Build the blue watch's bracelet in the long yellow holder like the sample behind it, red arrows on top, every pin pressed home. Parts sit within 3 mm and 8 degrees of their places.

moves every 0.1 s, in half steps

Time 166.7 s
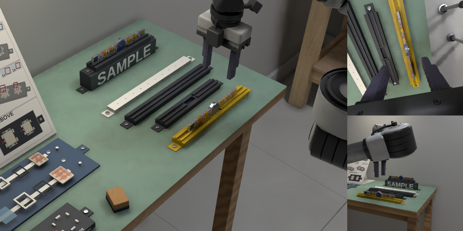C538 R538682522500600501579500438056e627641524

R541488543e538492476
R523496524e521488484
hold
hold
hold
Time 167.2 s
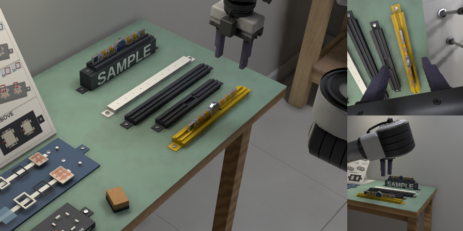C538 R544680528500600501579500438056e632639521

hold
hold
hold
hold
hold
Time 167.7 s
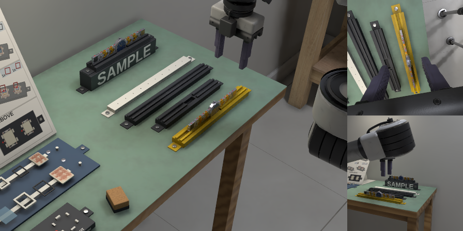C538 R544680527500600501579500438056e632639521

hold
hold
hold
hold
hold
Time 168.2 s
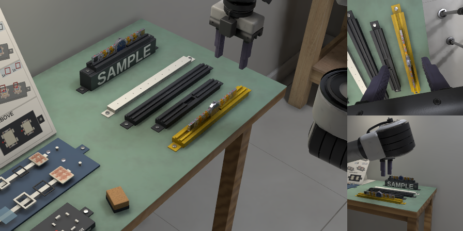C538 R544680527500600501579500438056e632639521

done
